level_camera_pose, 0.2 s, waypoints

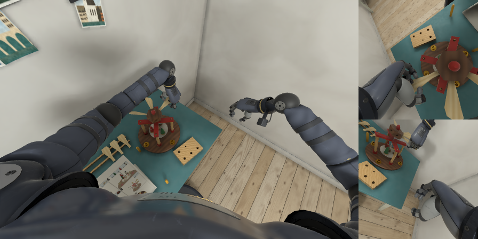R 288 554 361, 3 100 5, -71 -1 70, 30, tips 15 25 124, 24 69 125, 7 70 126, -9 40 65, -21 39 60. L -73 596 482, -44 86 27, -71 -51 48, 14, tips 17 -25 107, 17 -65 108, 6 -43 71, -10 -40 63, -21 -40 57. Base. Camera 817, 0 85 53, 100 0 0
R572639340503600505429499570030t500500500i500500500m500500500r500500500l500500500 L482649371456586527429449548014t500500500i500500500m500500500r500500500l500500500 B500500500

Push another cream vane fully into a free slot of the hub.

R572638340503600505429499570030 L481649370456586527429449548012t500500499i500502499m500500501
